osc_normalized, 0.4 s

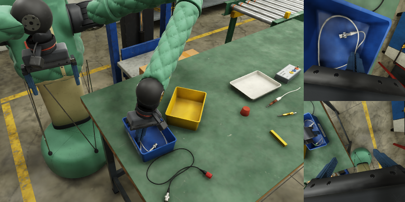R 641 31 259, 0 0 -100, 0 -100 0, 110. L 744 247 22, 1 -21 -98, 6 -98 21, 2. Camera 1246 75 680, -68 30 -67, 40 92 0

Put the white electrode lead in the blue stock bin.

[0.000, 0.000, 0.000, 0.000, 0.000, 0.000, -1.00, 0.003, -0.001, -0.003, 0.000, 0.000, 0.000, 0.76]
